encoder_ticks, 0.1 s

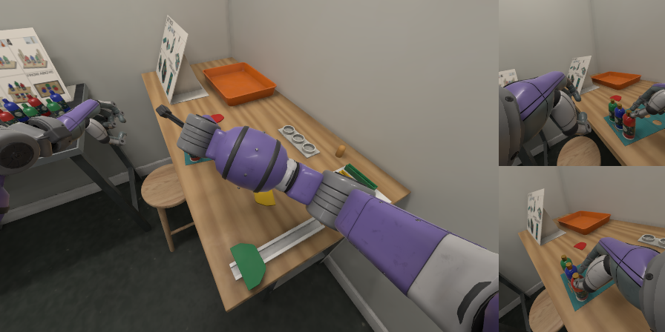R joints 80 8 -59 88 2 -78 114, 650 64 902, 44 52 -73, 76 -65 1, 7, tips 15 30 125, 16 60 126, 7 45 63, -10 43 56. L joints 62 53 -26 107 50 -43 41, 622 215 972, 39 -46 -80, -91 -5 -42, 15, tips 17 -26 106, 17 -68 108, 6 -44 75, -10 -41 66. Torso joints 389. Base. Head -11 48. Camera 177 -16 1266, 65 -13 -74, -20 -98 0
2961,2144,1381,3051,2070,1162,3350,7,15,30,125,16,60,126,7,45,63,-10,43,56,2754,2648,1750,3263,2616,1562,2520,15,17,-26,106,17,-68,108,6,-44,75,-10,-41,66,389,0,0,2048,1918,2595

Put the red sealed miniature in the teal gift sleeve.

2972,2201,1382,3130,2092,1125,3325,17,15,23,124,15,70,126,7,43,67,-10,42,60,2758,2645,1747,3263,2612,1556,2521,15,17,-26,106,17,-67,108,6,-44,74,-10,-41,66,389,0,0,2048,1918,2595
